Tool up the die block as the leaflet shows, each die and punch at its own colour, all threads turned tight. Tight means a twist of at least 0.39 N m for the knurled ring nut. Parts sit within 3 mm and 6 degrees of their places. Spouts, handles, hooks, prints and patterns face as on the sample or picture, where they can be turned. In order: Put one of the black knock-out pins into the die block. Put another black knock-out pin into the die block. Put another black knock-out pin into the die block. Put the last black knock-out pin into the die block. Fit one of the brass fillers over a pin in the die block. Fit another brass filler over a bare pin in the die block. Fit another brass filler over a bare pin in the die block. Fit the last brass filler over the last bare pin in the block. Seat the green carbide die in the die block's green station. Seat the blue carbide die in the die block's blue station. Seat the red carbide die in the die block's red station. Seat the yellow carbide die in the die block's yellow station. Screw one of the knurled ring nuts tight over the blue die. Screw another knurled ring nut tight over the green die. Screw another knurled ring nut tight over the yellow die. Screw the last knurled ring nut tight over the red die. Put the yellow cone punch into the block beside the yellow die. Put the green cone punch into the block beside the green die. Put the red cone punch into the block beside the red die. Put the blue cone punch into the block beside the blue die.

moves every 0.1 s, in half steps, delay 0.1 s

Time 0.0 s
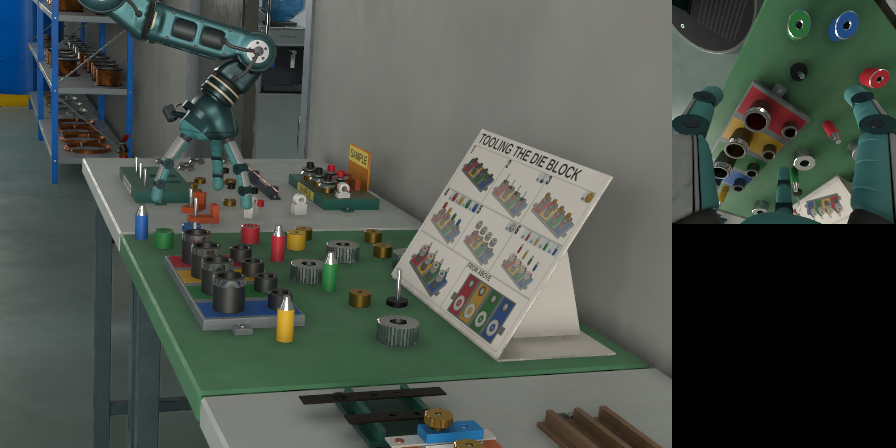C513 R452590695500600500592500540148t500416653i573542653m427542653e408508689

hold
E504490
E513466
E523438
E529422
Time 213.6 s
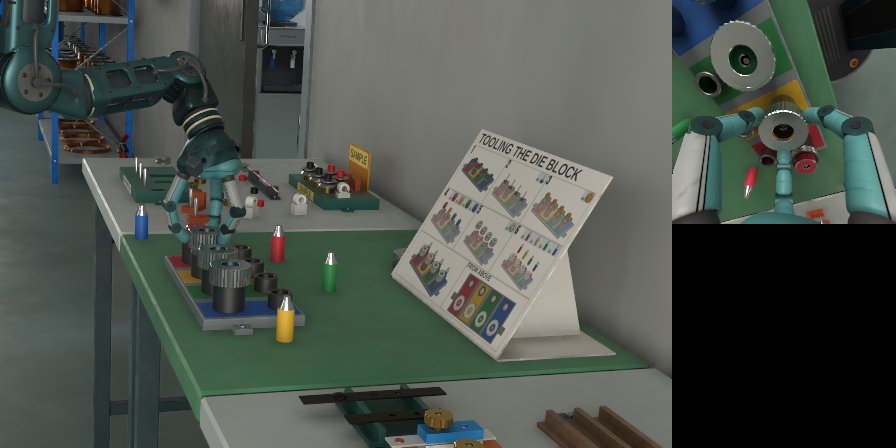C513 R455600662499600500421499562052t500465652i529517652m471517652e393541629

R500510500i481486491m520486491
R500498500i481486492m520486492
Ri481486492m520486492
Ri481486492m520486491
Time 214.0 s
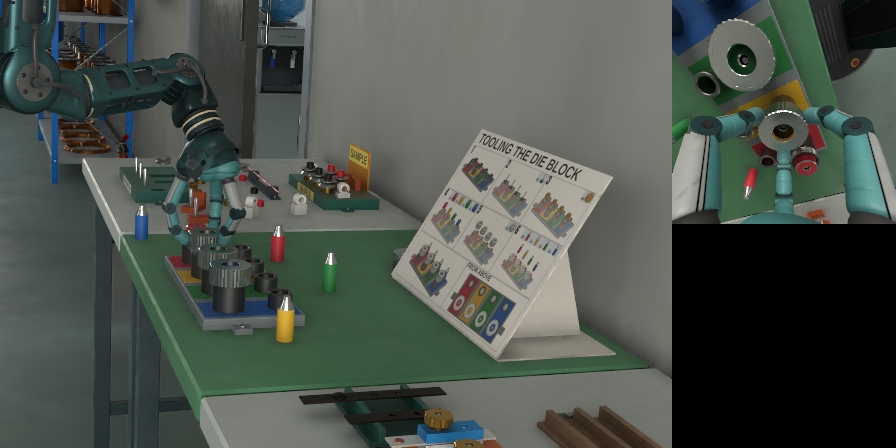C513 R455600662500600500422500562052t500465652i529517652m471517652e393541629

Ri481486492m520486492
Ri481486491m520486491
Ri481486491m520486491
Rt500516495i482486492m519487492
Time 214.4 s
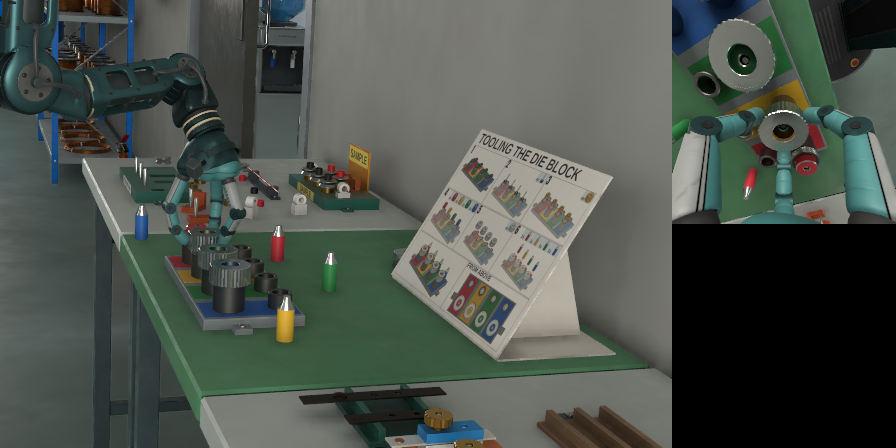C513 R455600662499600500422499562052t500465652i529517652m471517652e393541629

R500500500t500508498i491493497m509493497
Rt500499500i500500501m500500501
R498498499i501500500m499500500
R499498497499504497500t500499500i501501500m499501500
R514498481t500499499i501501499m499501499
R536498459t500497500i503501500m498501500
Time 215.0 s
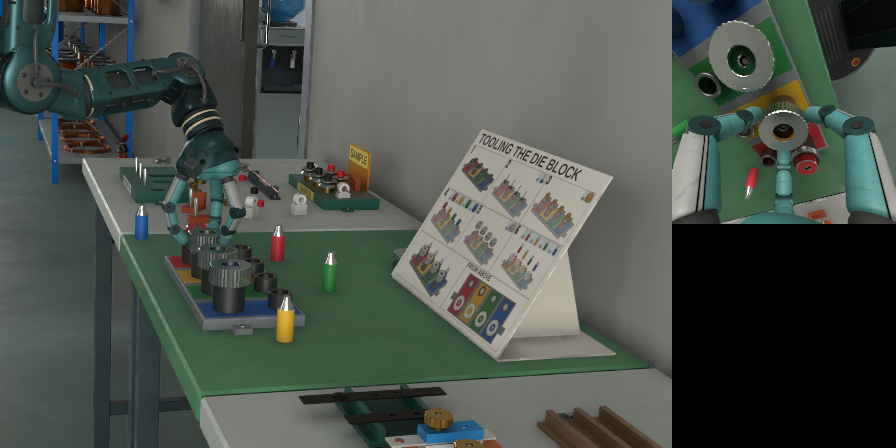C513 R456600662501600500422501563057t500463652i531518652m468518653e393541629

R558498462500502500500t500491500i509505500m493504499
R571500489t500491501i510506500m494503499
R538500512i507504500
R481500521m498501500
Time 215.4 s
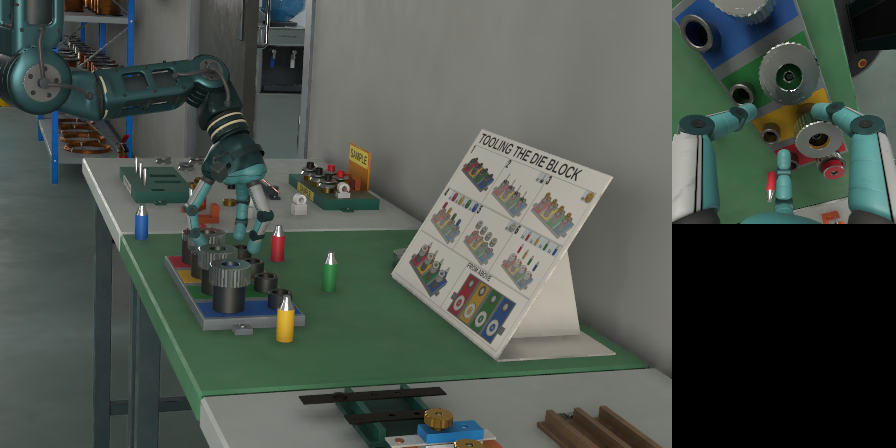C513 R467600658500600500423500564077t500454652i542524652m459524652e397541633

R449500536t500499500i498499500
R452498560
R483500572i495497500
R521502574
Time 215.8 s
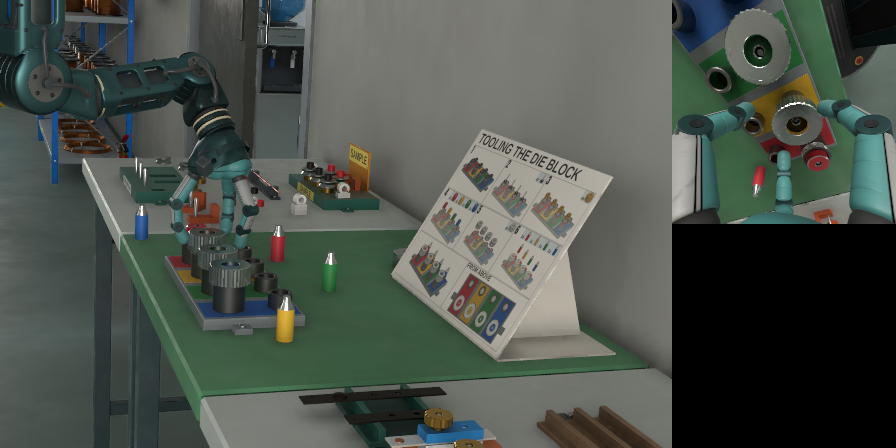C513 R459600666501600499423501564081t500453652i545526652m458524652e396541632

R555502553i494497500
R574500524i492496500
R572500483i491495500
R557500447i493496499
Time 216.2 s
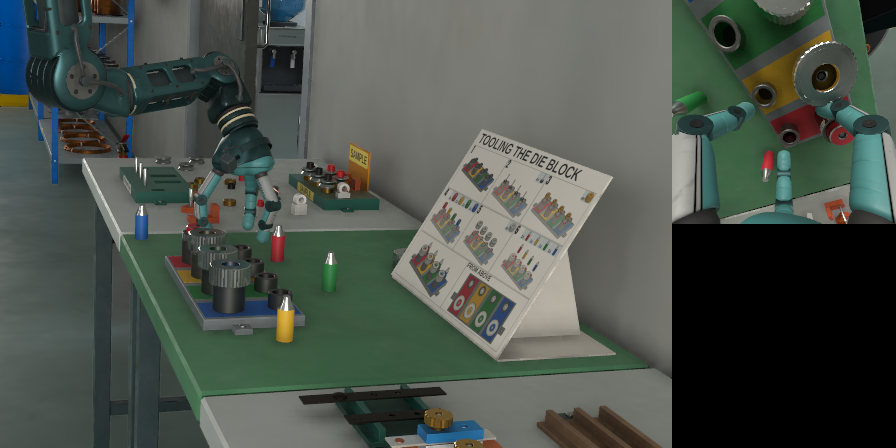C513 R470600676500600500424500565079t500453652i541524653m458524652e406541641

R526502426i498499500
R491502422i502501500
R459504437i505503501
R434504462i507504501
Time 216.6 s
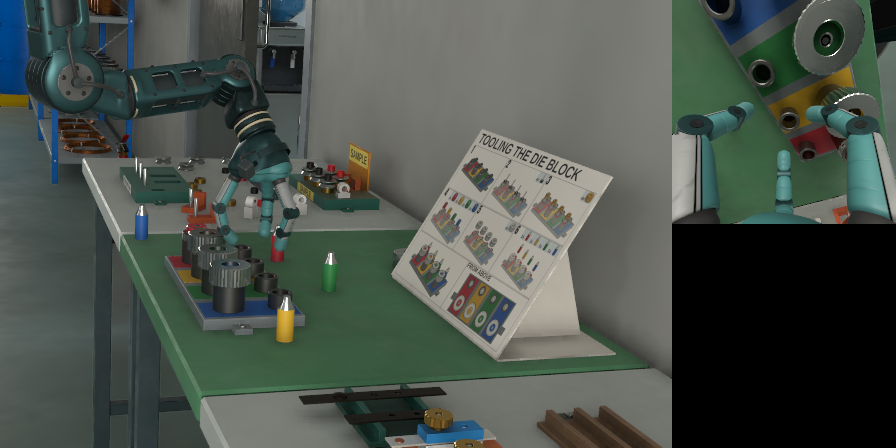C513 R474600662500600500423500564072t500453652i533519651m458524652e406541639

R425504497i510506501
R428502534i511507501
R454502565i507504501
R486502579
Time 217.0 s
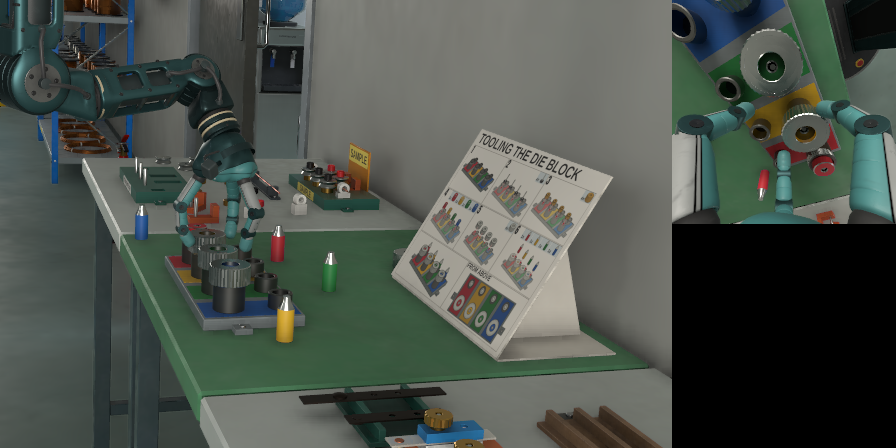C513 R460600662501600500423501563081t500453652i545526652m458524652e396541632

R524502570i499499501
R553502552i497498500
R568500517i494497500
R572500483i490494500
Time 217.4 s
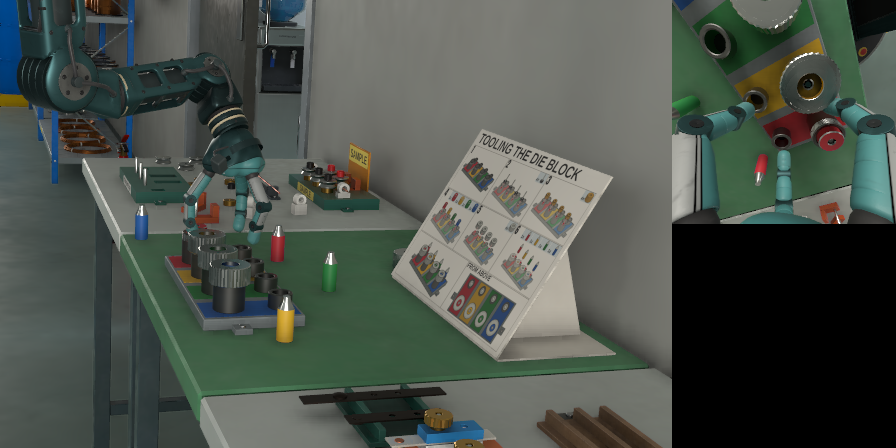C513 R466600675500600500423500564085t500453652i550529653m458524652e404541639

R555500446i491495499
R527504422i497499499
R489504421i501501500
R456504434i504503501
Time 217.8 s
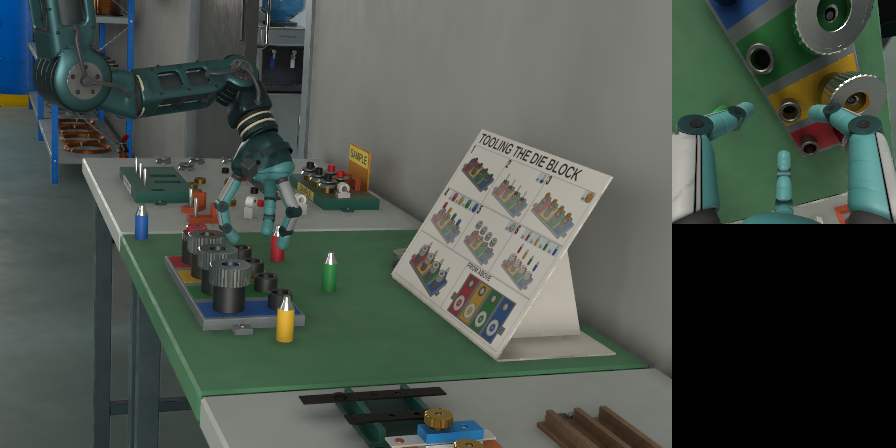C513 R476600665500600500424500564074t500453652i535520651m458524652e408540641

R432504464i507504501
R421504498i510506502
R432504537i510506501
R454502567i506504501
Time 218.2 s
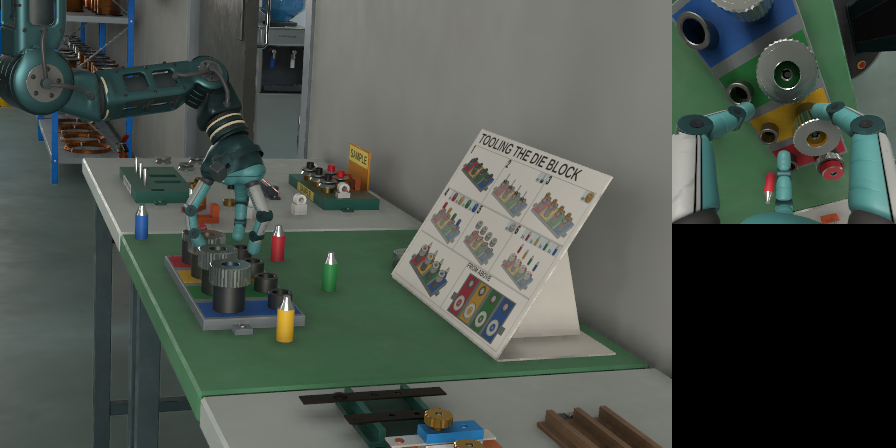C513 R463600659500600500423500563079t500453652i542524652m459524652e397541633

R489504576
R524502570i499499500
R514500542i497498500
R470498507i494497500
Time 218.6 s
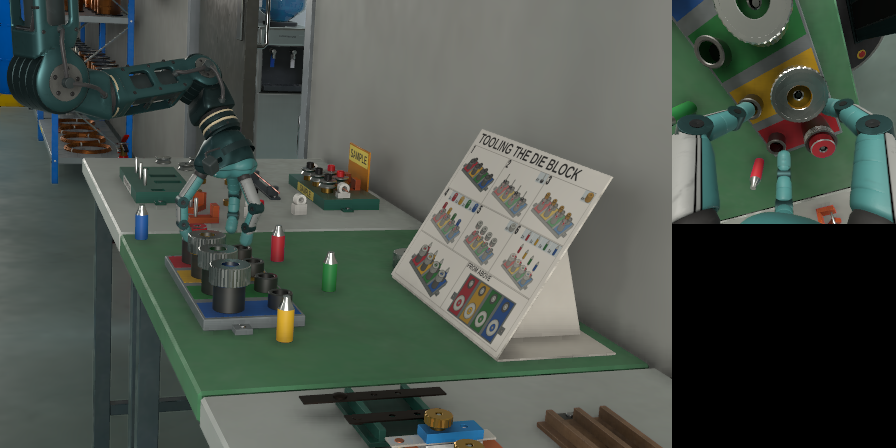C513 R462601673501600499423501564084t500453652i548528653m458524652e401541636

R451500462i495497500
R473498418
R510498421
R535500461
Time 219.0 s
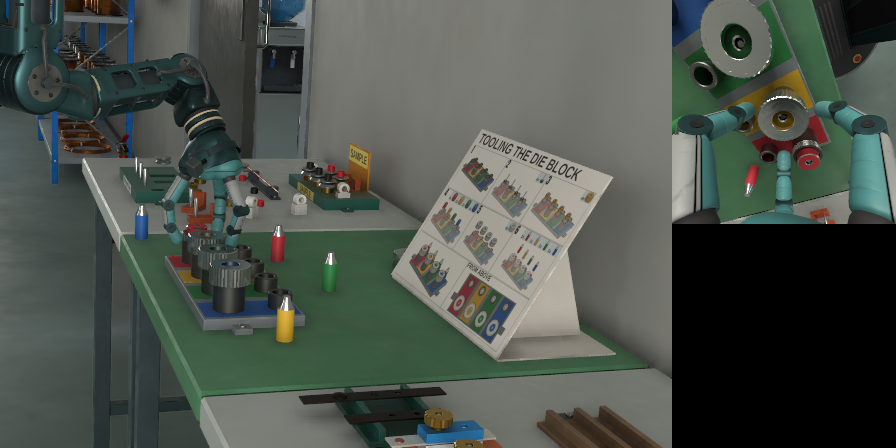C513 R456600663500600500423500564079t500453652i542524653m459524652e396541631

R531502510
R504502547
R500500565
R523500568i494496499
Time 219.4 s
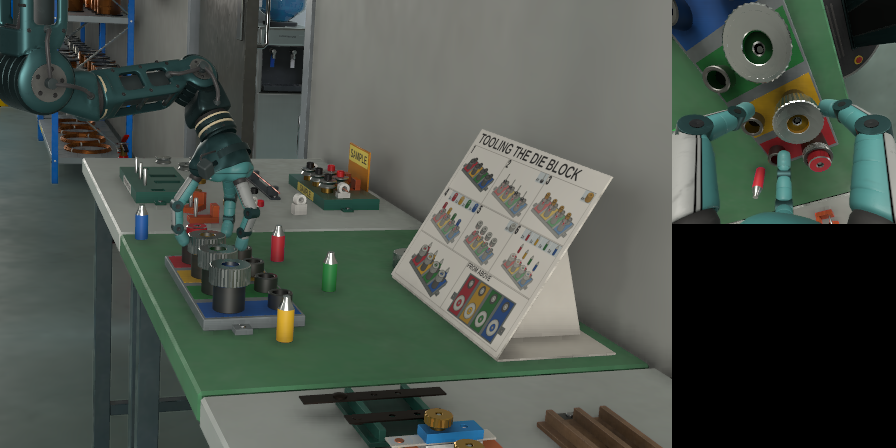C513 R460601666500600499423500564083t500453652i547527653m459524652e397541632

R511500545i492495499
R472500516i489494499
R458500468i491495499
R479500422i499499500
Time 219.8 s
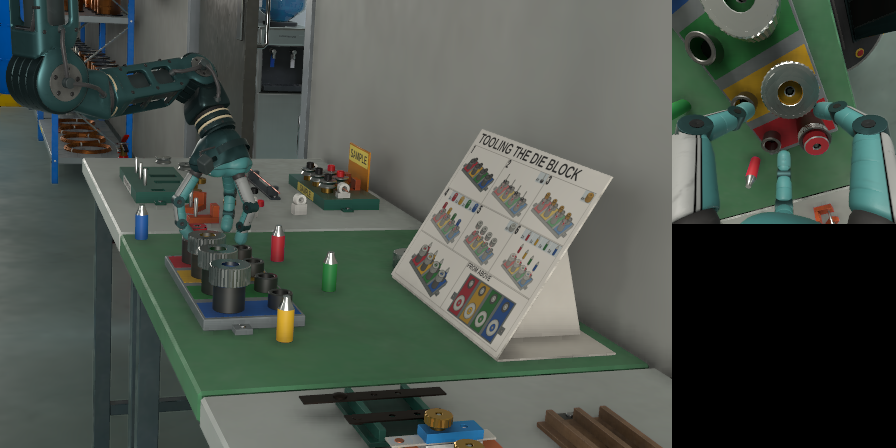C513 R458601673500600499423501564078t500453652i540523652m459524652e401541636

R508498423i502501501
R530498457
R529500509
R506502548
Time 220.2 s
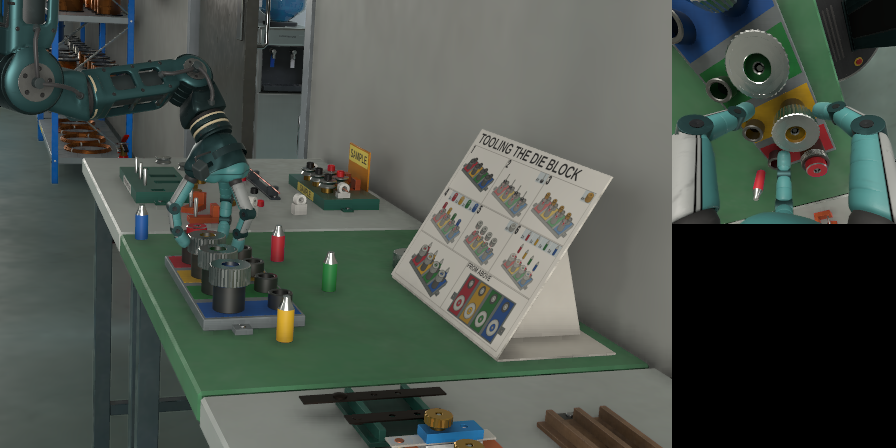C513 R460600660500600500423500564078t500453652i541524653m459524652e394541630

R504502568
R524500570
R531498554i492495499
R522498530i488493499
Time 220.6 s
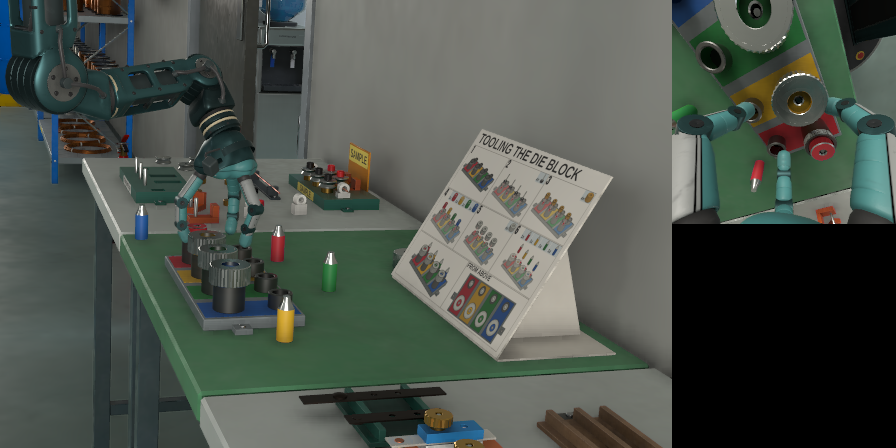C513 R462601672500600499423500564086t500453652i551529653m459524652e401541636

Ri487492499
Ri487493499
Ri490494499
R483500495i490494499
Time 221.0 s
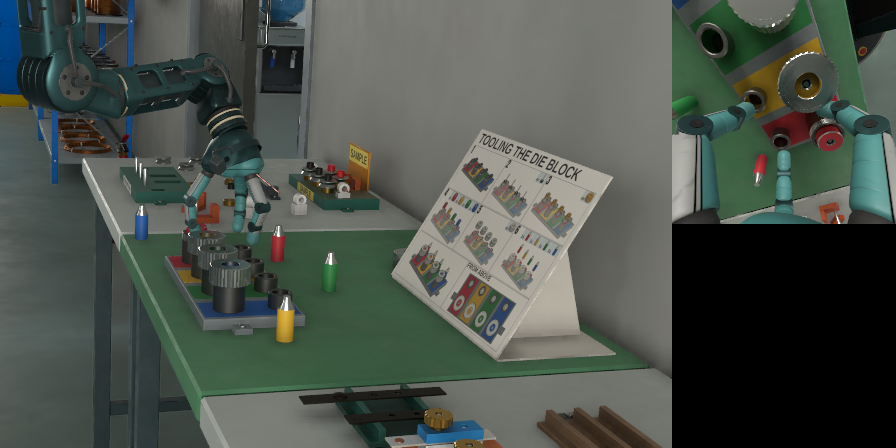C513 R463601674500600500423500564080t500453652i543525652m459524652e404541639

R452500487i490494499
R450500459
R479500422i502501500
R511500424i506504501
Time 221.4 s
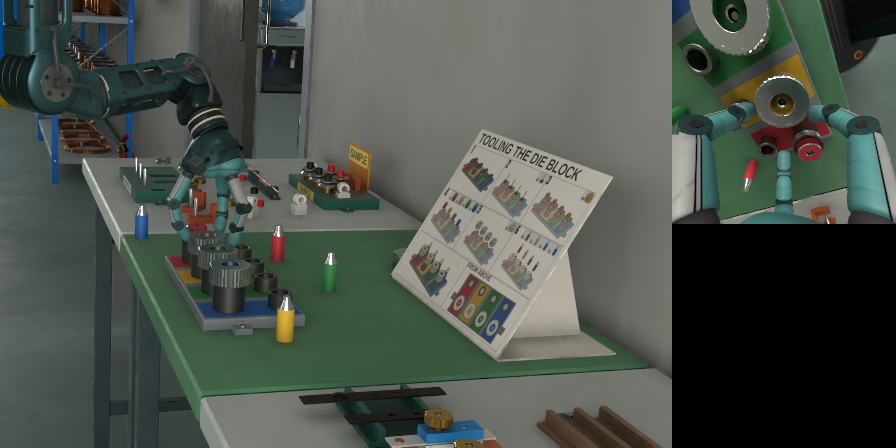C513 R456601669501600500423501564073t500453652i534520651m459524652e398541633

R534498458i506504501
R529500509
R504502547
R502502568
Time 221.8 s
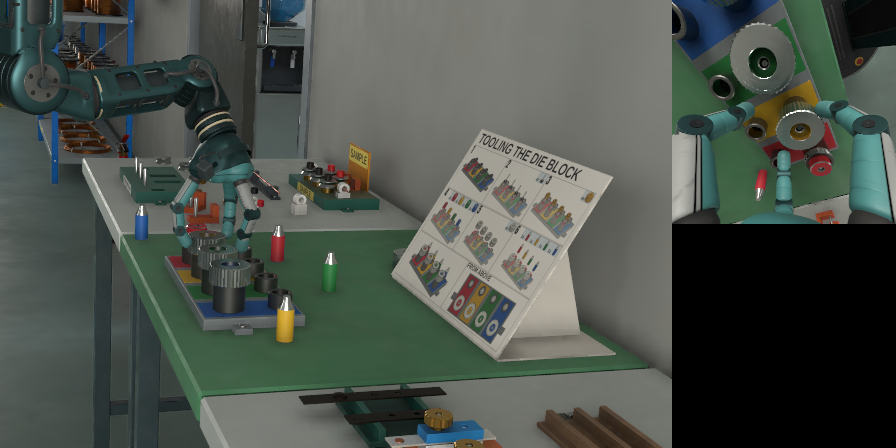C513 R460601662500600500423500564081t500453652i545526653m459524652e396541631

R521500572
R512498550i492495499
R472498516i489493499
R456500465i491495499
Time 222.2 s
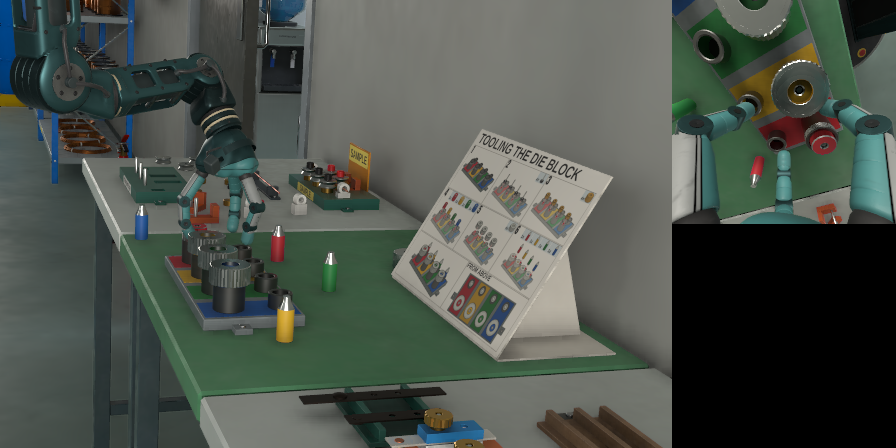C513 R461601674501600500423501564080t500453652i543525652m459524652e402541637

R477500421i499499500
R508498423i502501500
R532498460i502501501
R529500509
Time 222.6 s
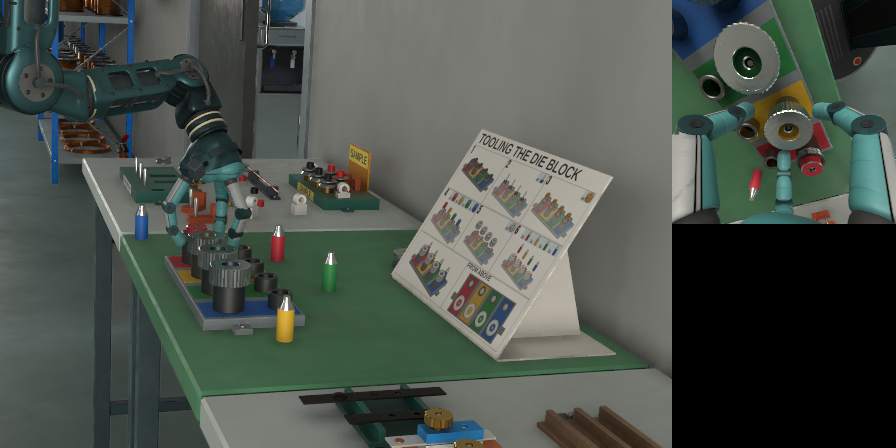C513 R458600661500600500423500564078t500453652i540523652m459524652e394541630

R506502548
R504502568i499499500
R524500570i495497499
R510498547i492495499
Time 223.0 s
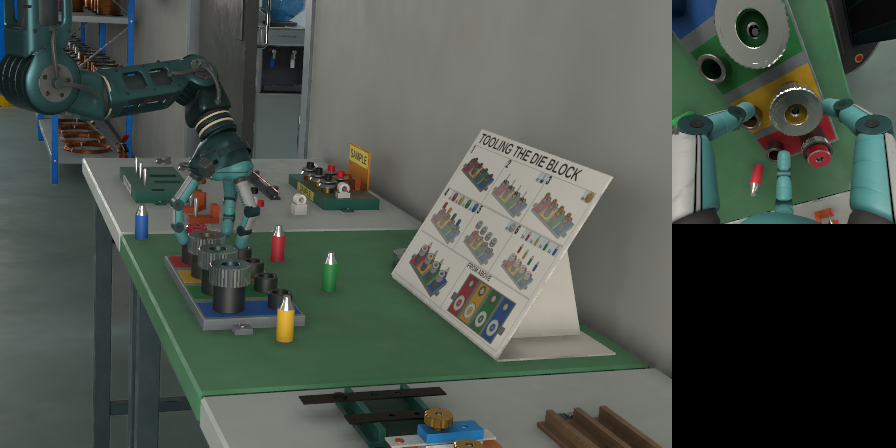C513 R460601669500600499423500564084t500453652i549528653m459524652e398541634

R470498516i488493499
R455502471i490494499
R472504430i498499500
R488502431502472501500i502501501
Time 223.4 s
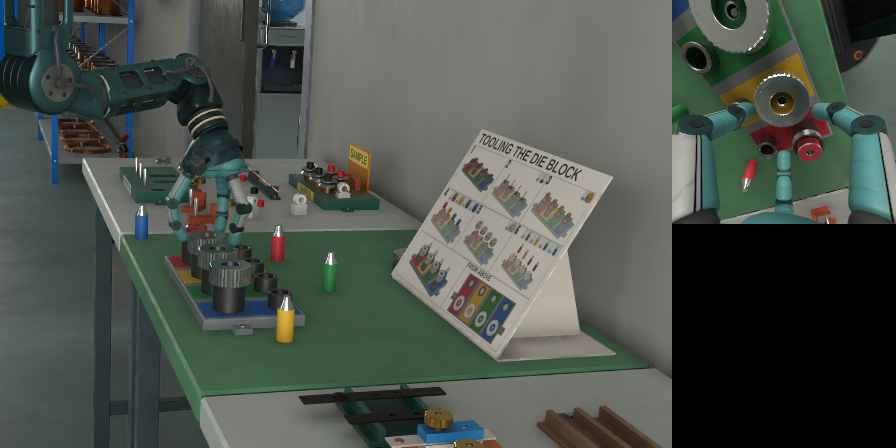C513 R456601669500600500423501564076t500453652i538522652m459524652e398541633

R497502463500428500500
R501500492500402500500
R501500503500398500500
R501500503501416498500
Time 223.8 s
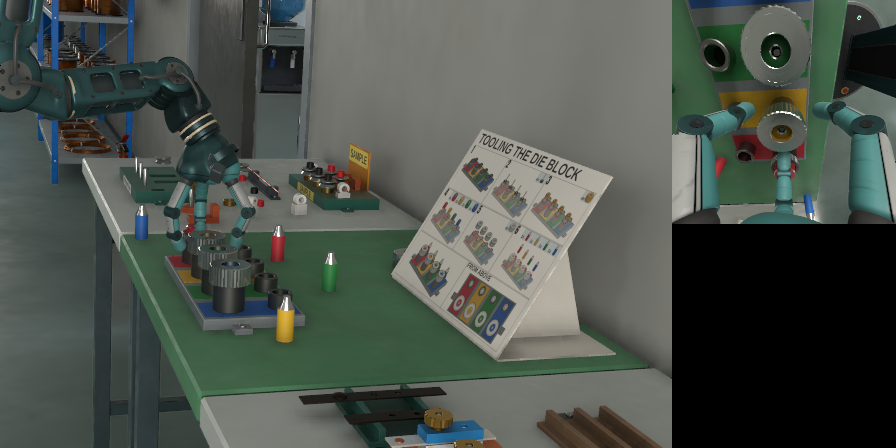C513 R455601662500600500402500518078t500453652i541523653m459524652e388540625

R502500501501452498500
hold
hold
hold
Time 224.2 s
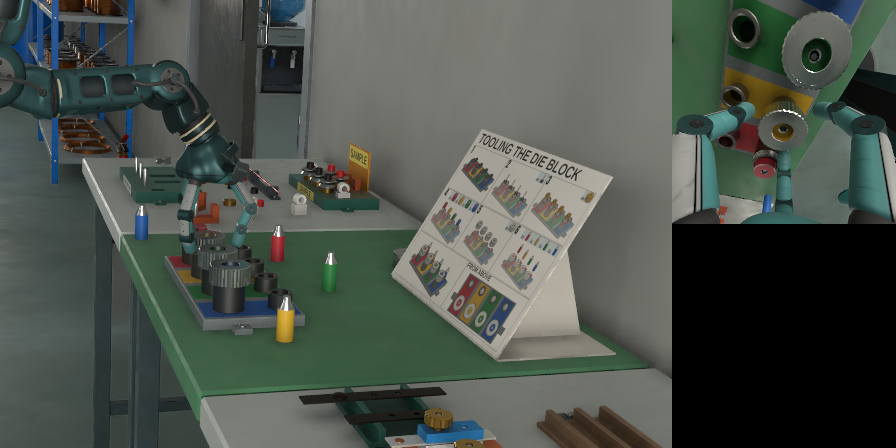C513 R455601662500600500401500488078t500453652i541523653m459524652e383539624

Rt500504500i496498500m504498500
Rt500505500
Rt500505500i495497500m504498500
Rt500505500i495497500m504498500
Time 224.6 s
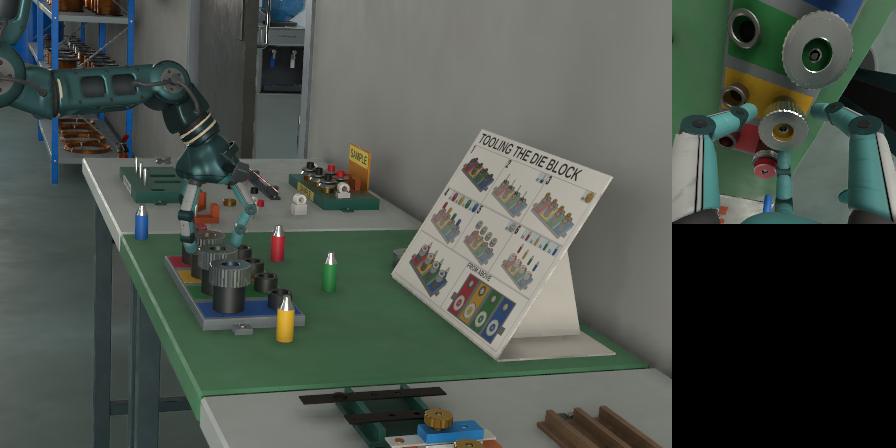C513 R455601662500600500401500488071t500457652i538522653m461522652e383539624

Rt500505500i495497500m504498500
Rt500505500i495497500m504498500
R500500500t500505500i495497500m504498500
Rt500505500i495497500m504498500
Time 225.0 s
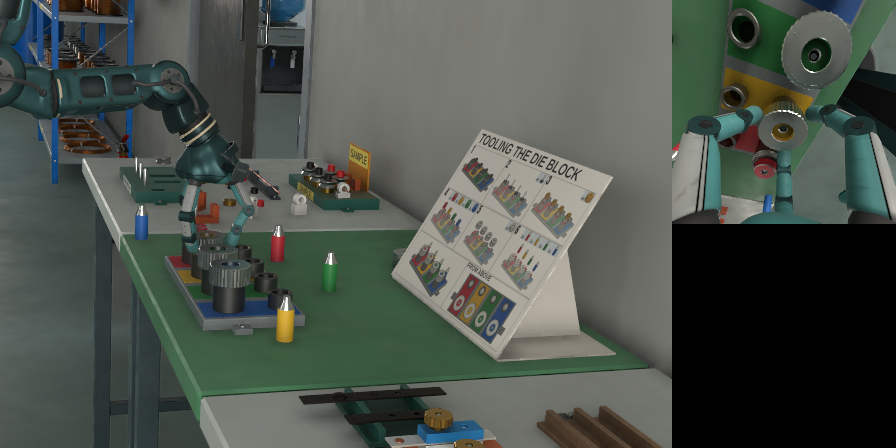C513 R455601662500600500401500488059t500462652i532518653m466520652e383539623

Rt500499500i495497500m504498500
Rt500499500i499500500m504498500
Rt500503499i496498498m502499499
Rt500515496i483490493m515491495
Rt500524492i472484486m526485488
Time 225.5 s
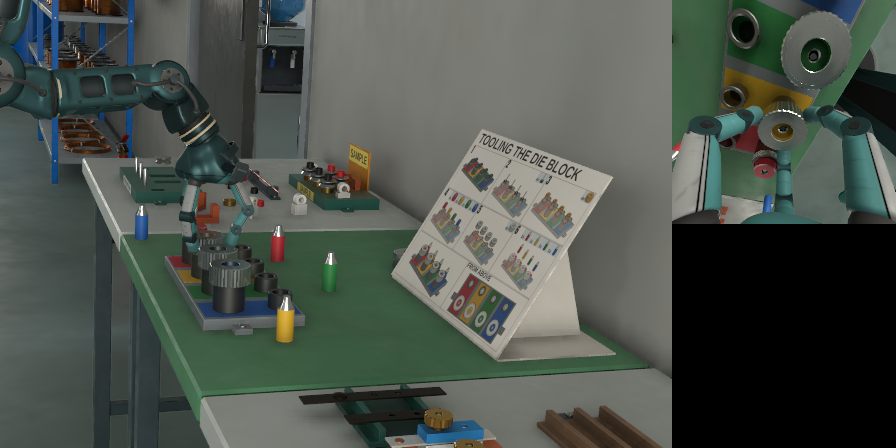C513 R455601662500600500401500488054t500463653i530517653m469518652e383539623

Rt500528489i466481482m532482484
R500498500500510500500
R500498500500536500500m531482484
R500498500500554500500
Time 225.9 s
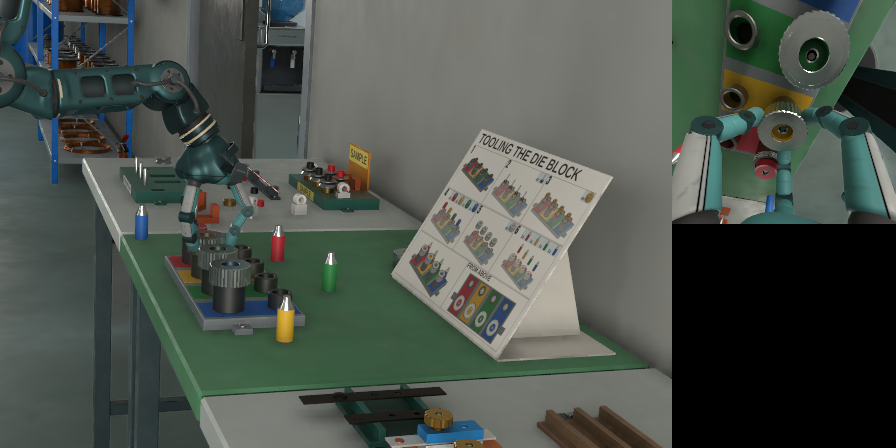C513 R455601662500600500400500493051t500465652i528516652m470517652e383539623

R500498500498554499500i468482482
R500498500498548499500
R500498500500546500500
R500498500500540500500
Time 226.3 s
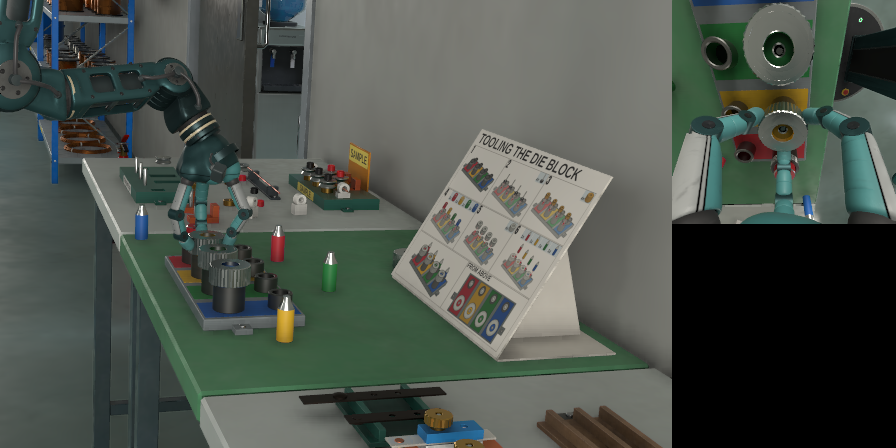C513 R455602662501600500404501529051t500465652i528516652m470517652e387540624

R500498500500530500500
R500498500500522500500
R500498500500518500500
R500500500500498500500
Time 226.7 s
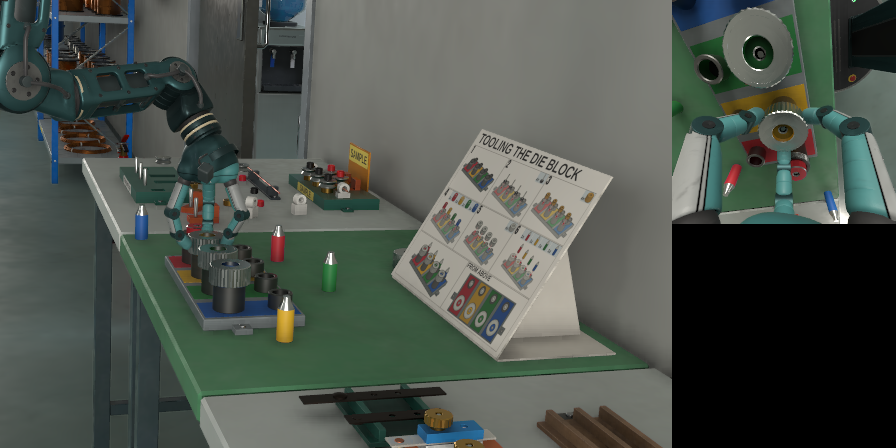C513 R455602662501600500411501546051t500466652i528516652m470517652e390540626

hold
hold
hold
hold
Rt500520493i474486488m525486489
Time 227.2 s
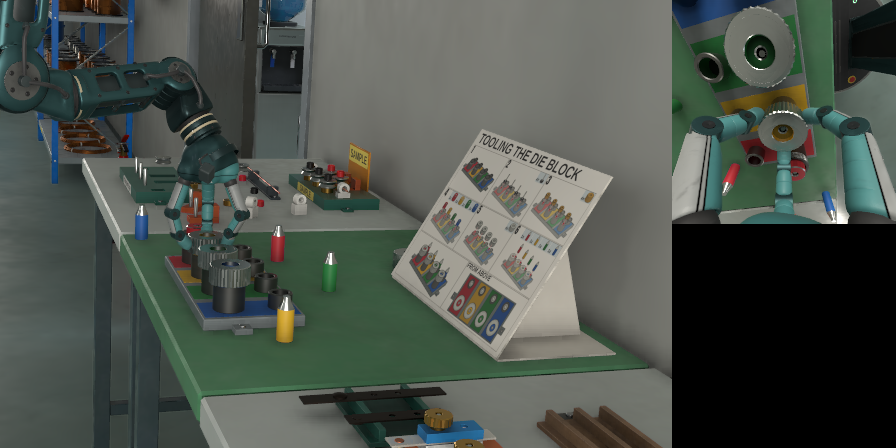C513 R455602662501600500410500543051t500465652i528516652m470517652e390540626

Rt500507498i491495497m509495497
R500498500t500499500i500500501m499500500
Rt500499500i501500500
Rt500499500i501501500m499501500
Rt500498500i501501499m499501500
Rt500497500i502501500m498501500
Ri502501500
Rt500499500i503501500
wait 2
R500498500
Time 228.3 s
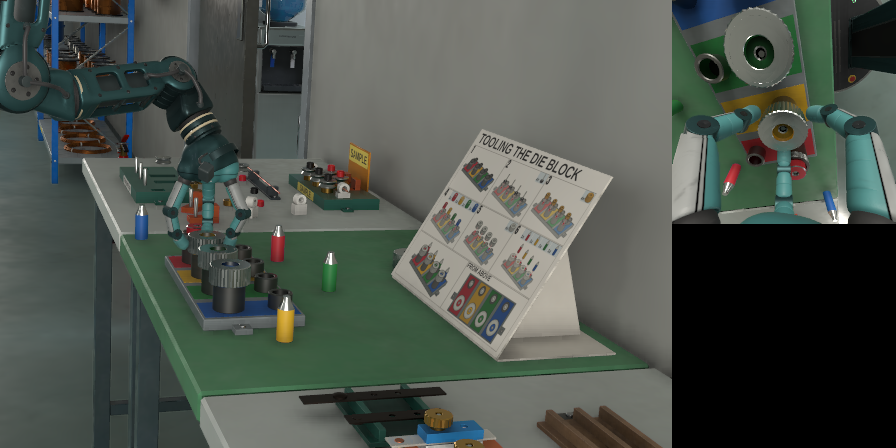C513 R455601662501600500410501544062t500460652i534519653m466519652e390540626

R500492500
R500478500
R505466506500498500500
R517462518497496501500
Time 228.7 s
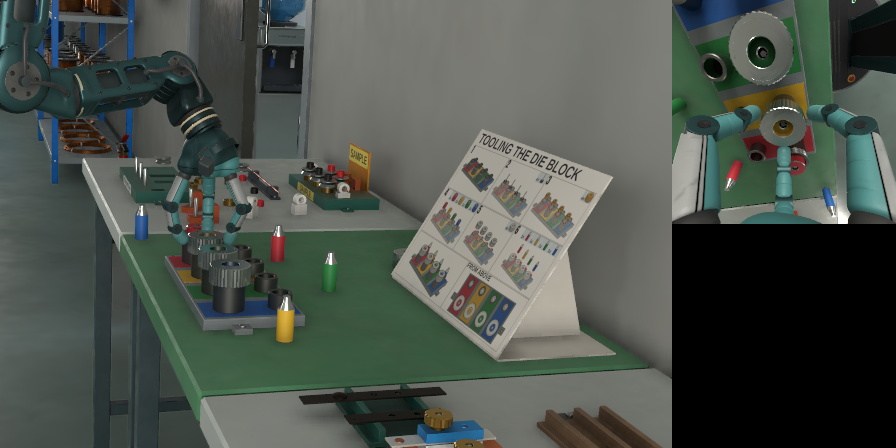C513 R455598662501600500410501544062t500460652i534520652m466519652e390540626

R536464532496494501500
R558474550496490499500
R572486563496488499500
R579498569496488499500
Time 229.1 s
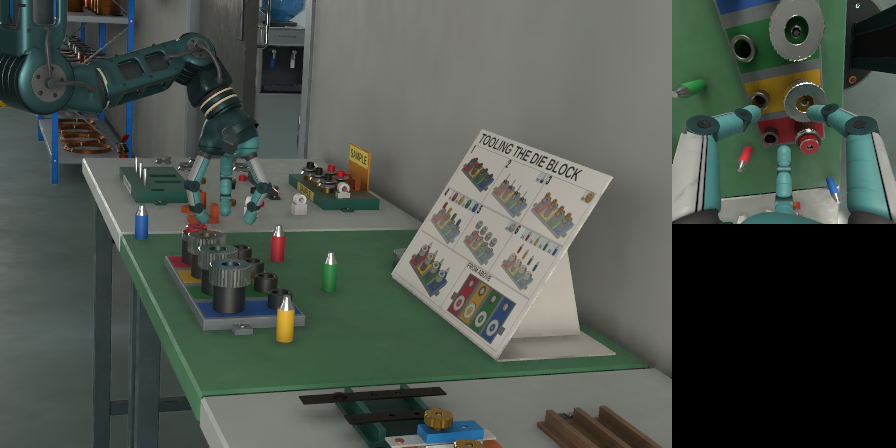C513 R464592670501600498408502539062t500460652i534520652m466519652e397541632

R581506568499488497500
R580512565499488496500
R581514563499486496500
R581514563501486496500
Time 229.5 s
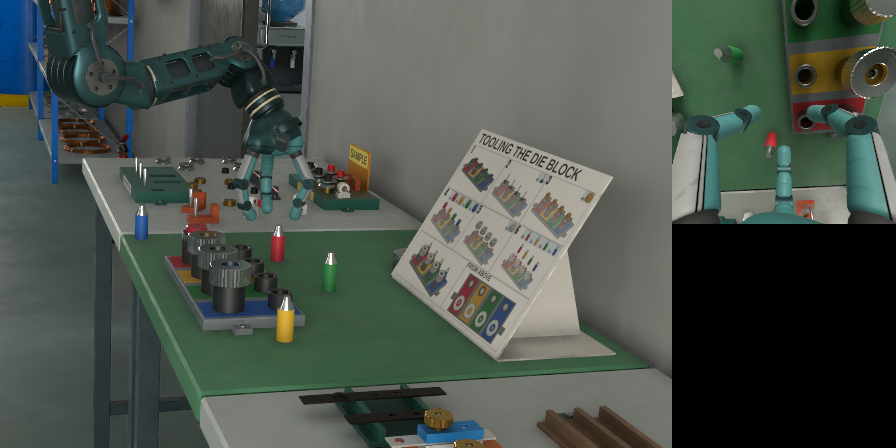C513 R481594684503600496405504530062t500460652i534520652m466519652e412539646

R579514561502486494500
R564514550502488494500
R544510533501492496500
R520504515501496496500
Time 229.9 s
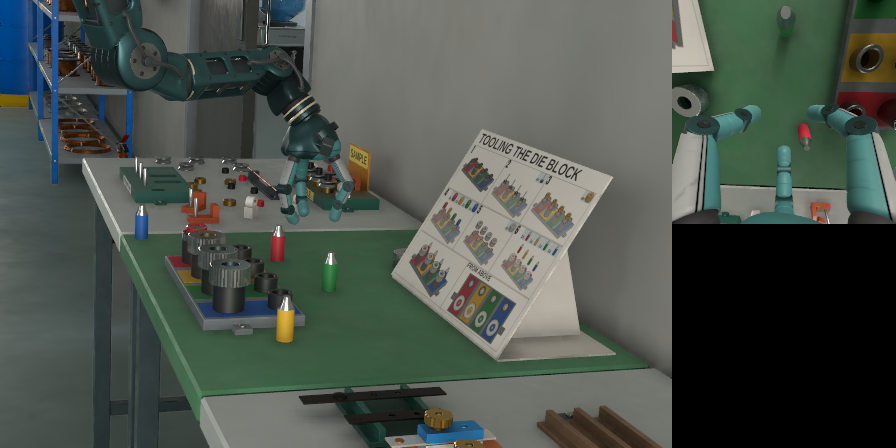C513 R496597696505600497402506521062t500460652i534520652m466519652e425534657

hold
hold
R498500499
B501500500
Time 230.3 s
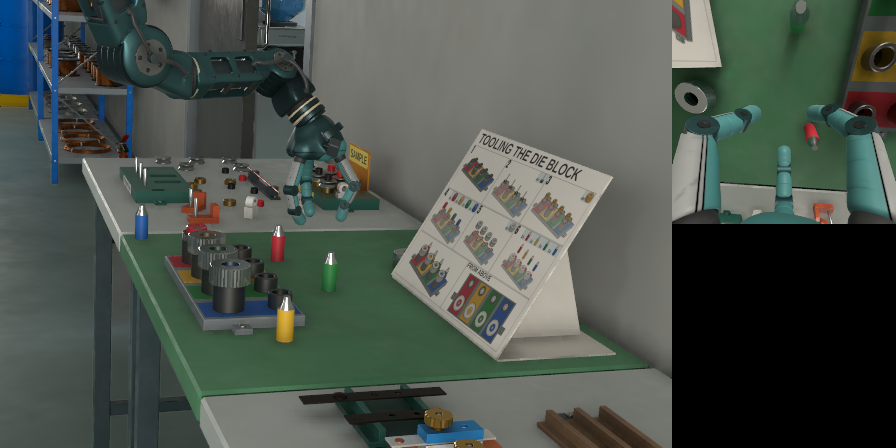C513 R498597697507600497402507520062t500460652i534520652m466519652e427533659

B509500500
B524500500
B540500500
B551500500
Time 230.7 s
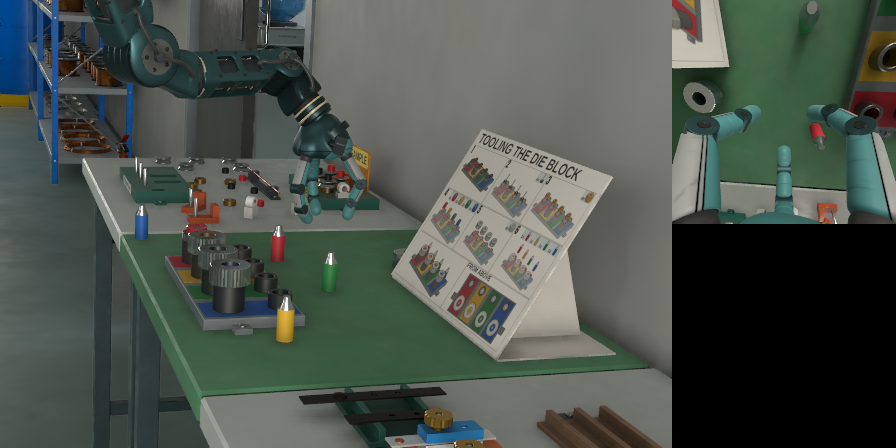C513 R502596698508600497402508520062t500460652i534520652m466519652e431533660

B555500500
B551500500
B541500500
B525500500
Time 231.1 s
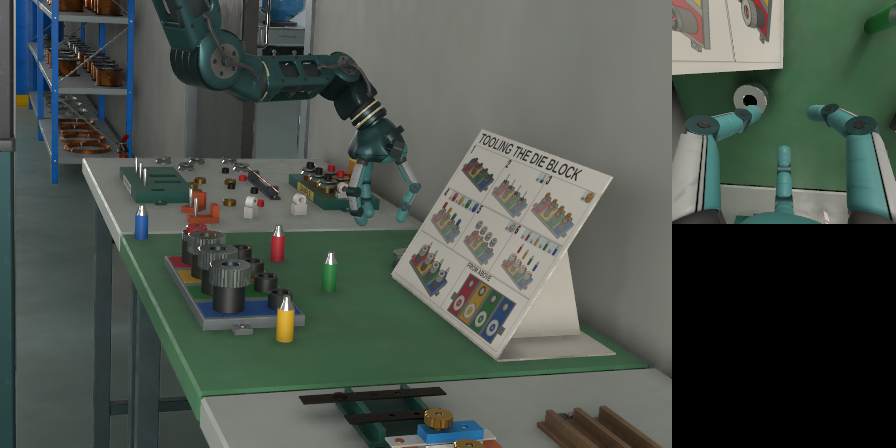C513 R526598706506600497402507520062t500460652i534520652m466519652e452533667

hold
hold
hold
hold
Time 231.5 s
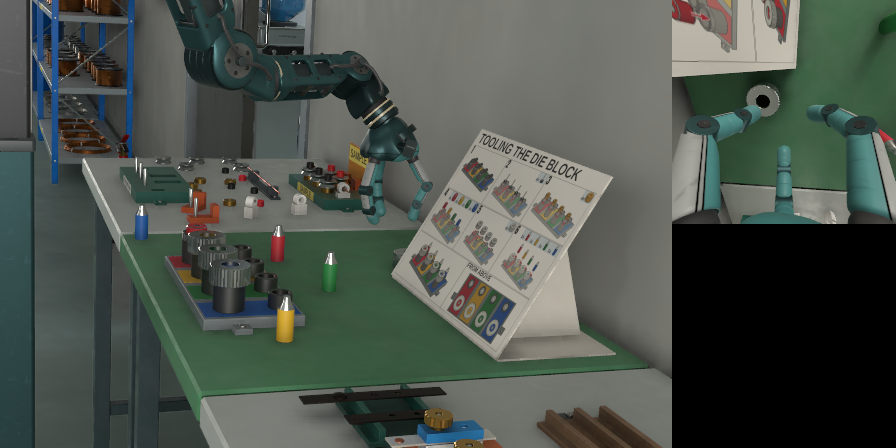C513 R528597706507600497402507520062t500460652i534520652m466519652e458533669

hold
hold
hold
hold
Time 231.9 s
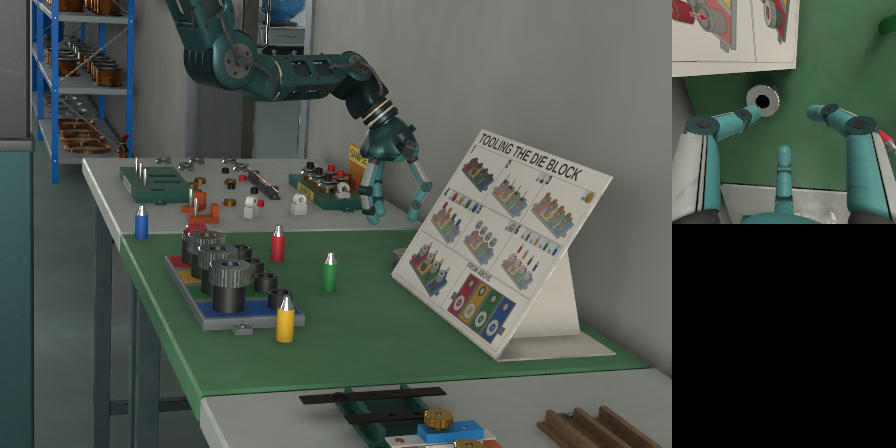C513 R528597707507600497402507520062t500460652i534520652m466519652e457533668

hold
hold
R516508503500498500500t500498500i502501500m498501500
R532516506501496498500t500496500i504502500m496502500
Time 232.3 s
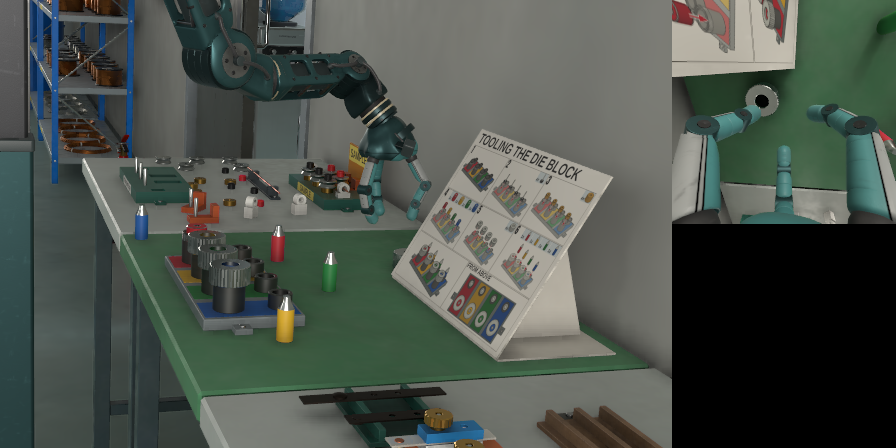C513 R528597706507600497402507520062t500460652i534520652m466519652e458533668

R539522504502494494500
R535526501500494492500
R524526497499494491500
R515522498500494492500
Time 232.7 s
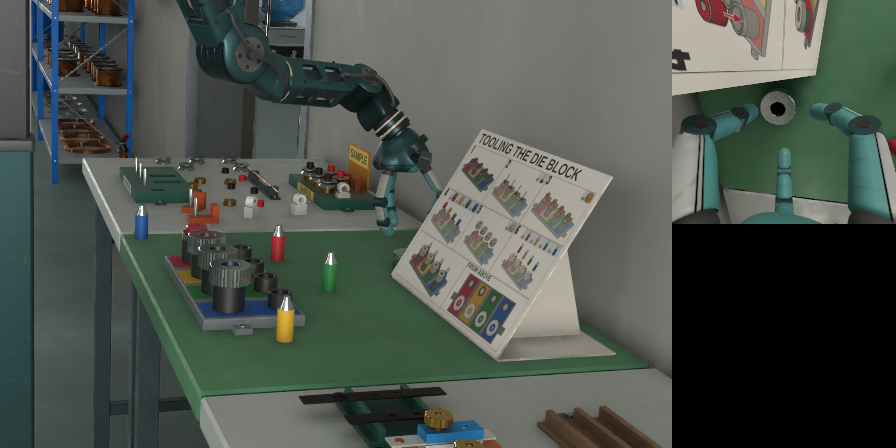C513 R536602707511599498402511516070t500457652i537522652m463521652e462530670

R507516498
hold
hold
hold
R502512501499500497500
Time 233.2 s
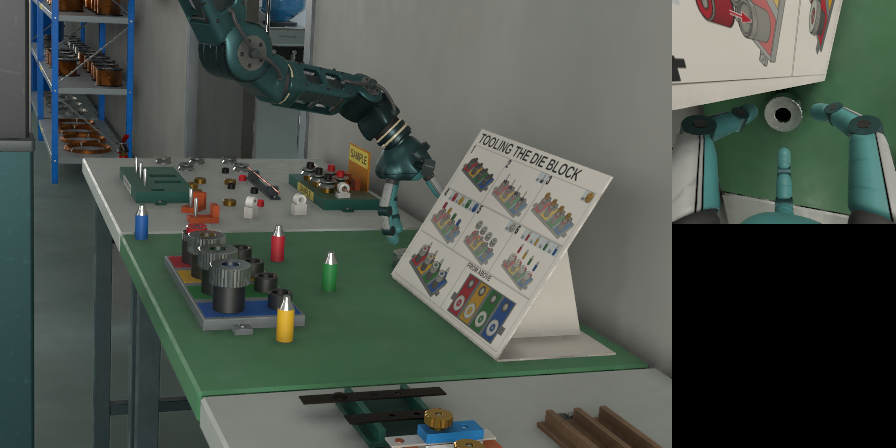C513 R537604707514599498402514514070t500457652i538522652m463521652e463530671

R504526501496500492500
R506542502496500492500
R505550504498502493500
R504542501
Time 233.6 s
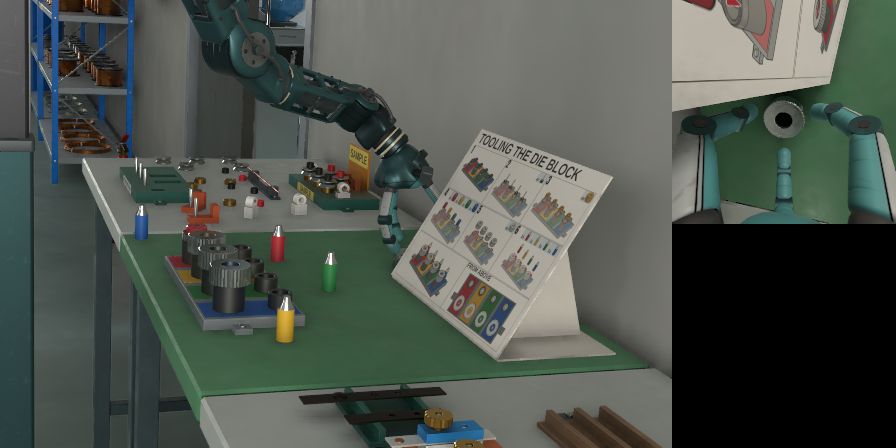C513 R538609707517598496403518514070t500457652i538522652m463522652e465528673

R500526500
hold
hold
hold
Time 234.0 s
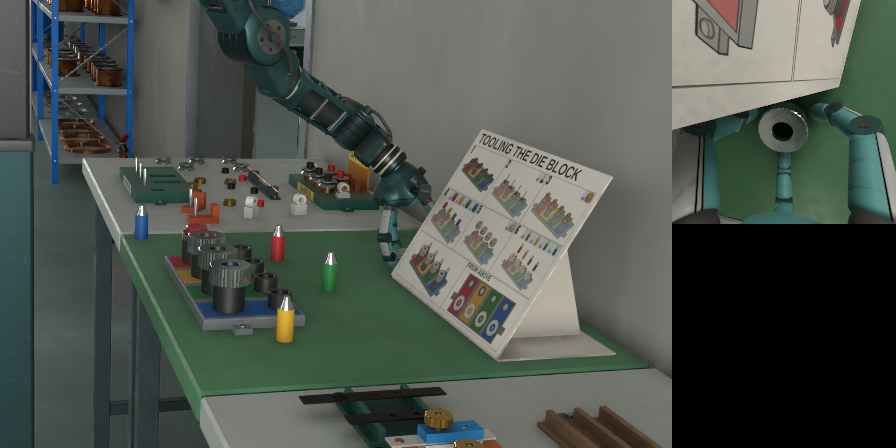C513 R538616707519598496403519515070t500457652i538522652m463522652e469524677

R500500500
hold
hold
Rt500503500i498499500m502499500
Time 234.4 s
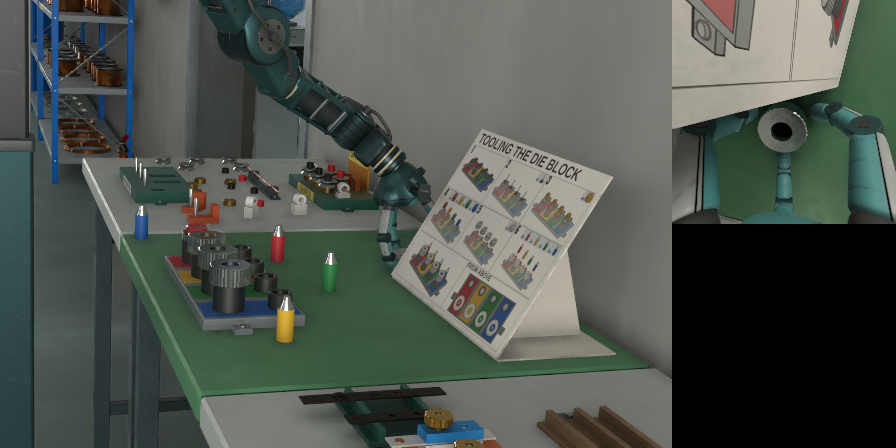C513 R538616707519598496403519515070t500457652i538522652m463522652e469524677

Rt500505500i496498500m504498500
Rt500505500i496498500
Rt500505500i496497500m504498500
Rt500505500i496497500m504498500
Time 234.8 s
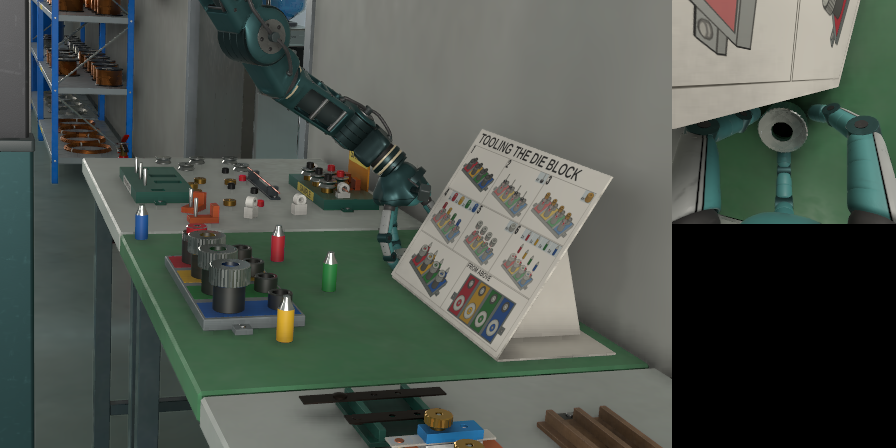C513 R538616707519598496403519515063t500461652i535520653m466520652e469524677

Rt500505500i496497500m504498500
Rt500505500i496497500m504498500
Rt500503499i495497499m504498499
Rt500510497i487493496m512493496
Rt500516494i479488491m520488492
Rt500518493i478487490m522487491
